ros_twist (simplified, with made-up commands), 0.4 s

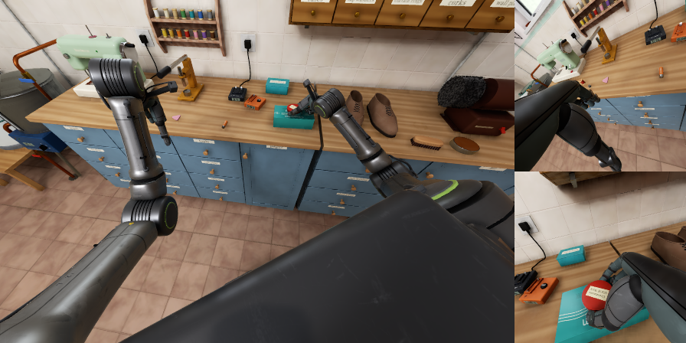R 709 -513 76, 62 32 -71, 47 -88 2, 43, tips 18 15 148, 18 98 149, 7 53 74, -12 51 66, -26 50 61. L 704 43 155, 0 0 -100, -100 0 0, 114, tips 18 13 147, 25 -124 148, 5 -124 149, -15 -125 145, -33 -123 122. Camera 124 -36 544, 55 -27 -79, -43 -90 0

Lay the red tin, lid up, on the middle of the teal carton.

right_twist: {linear: {x: 0.001, y: 0.000, z: -0.005}, angular: {x: 0.00, y: 0.00, z: 0.00}}
right_gripper: {position: 0.027}
right_thumb: {thumb_x: 0.000, thumb_y: 0.000, thumb_z: 0.000}
right_index: {index_x: 0.000, index_y: 0.000, index_z: 0.000}
right_middle: {middle_x: 0.000, middle_y: 0.000, middle_z: 0.000}
right_ring: {ring_x: 0.000, ring_y: 0.000, ring_z: 0.000}
right_little: {little_x: 0.000, little_y: 0.000, little_z: 0.000}
left_twist: {linear: {x: 0.000, y: 0.000, z: 0.000}, angular: {x: 0.00, y: 0.00, z: 0.00}}
left_gripper: {position: 0.114}
left_thumb: {thumb_x: 0.000, thumb_y: 0.000, thumb_z: 0.000}
left_index: {index_x: 0.000, index_y: 0.000, index_z: 0.000}
left_middle: {middle_x: 0.000, middle_y: 0.000, middle_z: 0.000}
left_ring: {ring_x: 0.000, ring_y: 0.000, ring_z: 0.000}
left_little: {little_x: 0.000, little_y: 0.000, little_z: 0.000}
